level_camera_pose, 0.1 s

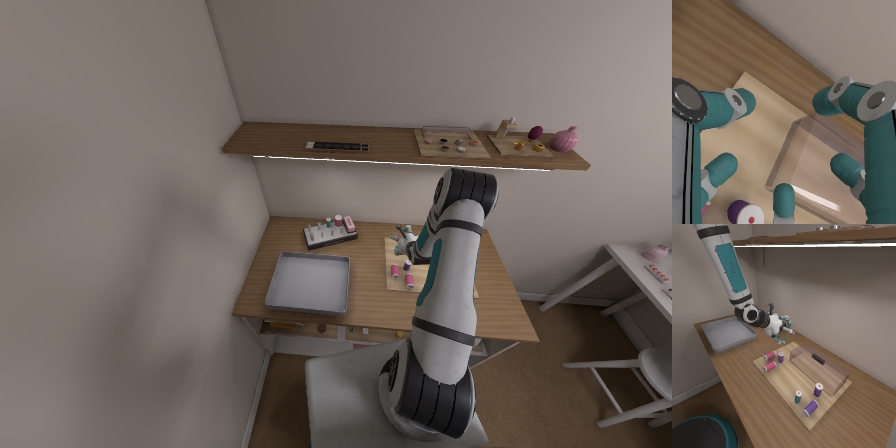R 321 850 688, 6 62 78, 93 24 -27, 75, tips 0 -45 146, 43 -14 147, 27 37 146, -27 37 147, -43 -14 146. Base. Camera 1822, 0 73 68, 100 0 0
R580712422506562578593524473075t500500500i500500500m500500500r500500500l500500500 B500500500

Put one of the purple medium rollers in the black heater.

R587717416511563577591524467076m501500500
